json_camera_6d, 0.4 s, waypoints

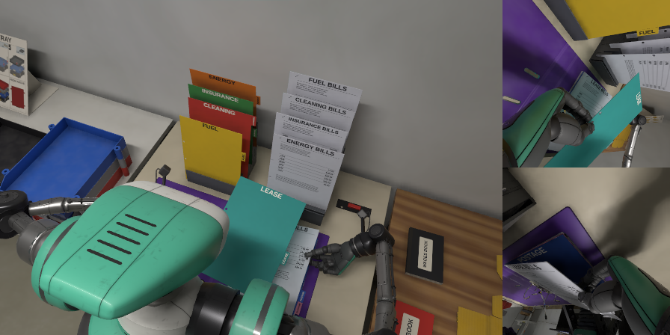R 174 269 1169, -100 3 0, 2 74 67, 0, tips 15 40 124, 25 50 125, 7 52 125, -10 42 56, -20 37 55. L -88 145 1110, 93 25 -25, -22 -14 -96, 0, tips 16 -42 123, 19 -54 125, 5 -50 123, -10 -40 61, -20 -37 56. Base. Camera 1137, 2 -62 -78
{"right": {"position": [0.174, 0.269, 1.169], "rotation": [-0.025, -0.674, 0.738, 0.023, 0.738, 0.675], "gripper": 0.000, "thumb": [0.015, 0.040, 0.124], "index": [0.025, 0.050, 0.125], "middle": [0.007, 0.052, 0.125], "ring": [-0.010, 0.042, 0.056], "little": [-0.020, 0.037, 0.055]}, "left": {"position": [-0.088, 0.145, 1.110], "rotation": [0.279, -0.957, 0.076, -0.225, -0.142, -0.964], "gripper": 0.000, "thumb": [0.016, -0.042, 0.123], "index": [0.019, -0.054, 0.125], "middle": [0.005, -0.050, 0.123], "ring": [-0.010, -0.040, 0.061], "little": [-0.020, -0.037, 0.056]}, "base": [0.000, 0.000, 0.000]}

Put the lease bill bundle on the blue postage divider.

{"right": {"position": [0.174, 0.269, 1.169], "rotation": [-0.025, -0.674, 0.738, 0.022, 0.738, 0.675], "gripper": 0.000, "thumb": [0.019, 0.070, 0.109], "index": [0.020, 0.037, 0.118], "middle": [0.005, 0.037, 0.116], "ring": [-0.010, 0.042, 0.056], "little": [-0.020, 0.037, 0.056]}, "left": {"position": [-0.037, 0.160, 1.100], "rotation": [0.215, -0.976, 0.022, -0.231, -0.072, -0.970], "gripper": 0.000, "thumb": [0.019, -0.070, 0.108], "index": [0.020, -0.038, 0.118], "middle": [0.005, -0.039, 0.117], "ring": [-0.010, -0.041, 0.062], "little": [-0.019, -0.037, 0.056]}, "base": [0.000, 0.000, 0.000]}
